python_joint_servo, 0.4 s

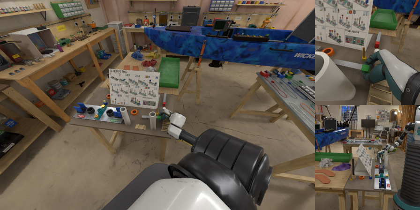R joints -25 35 112 1 -43 91, 394 -380 897, 44 35 -83, 62 -79 0, 18, tips 15 28 124, 24 61 126, 7 62 125, -10 41 58, -22 40 52. Torso joints 444. Base. Head -41 47. Camera 50 -58 1546, 51 -45 -73, -66 -75 0
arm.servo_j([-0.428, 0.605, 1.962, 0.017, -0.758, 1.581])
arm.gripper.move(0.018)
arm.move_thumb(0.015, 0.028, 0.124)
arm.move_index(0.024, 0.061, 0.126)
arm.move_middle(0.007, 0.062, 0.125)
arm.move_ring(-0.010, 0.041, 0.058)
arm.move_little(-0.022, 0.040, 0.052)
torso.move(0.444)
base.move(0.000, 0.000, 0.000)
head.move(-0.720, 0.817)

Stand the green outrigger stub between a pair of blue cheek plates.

arm.servo_j([-0.398, 0.718, 2.077, 0.102, -0.844, 1.397])
arm.gripper.move(0.004)
arm.move_thumb(0.017, 0.053, 0.116)
arm.move_index(0.022, 0.048, 0.121)
arm.move_middle(0.006, 0.053, 0.120)
arm.move_ring(-0.010, 0.042, 0.056)
arm.move_little(-0.022, 0.041, 0.051)
head.move(-0.717, 0.818)
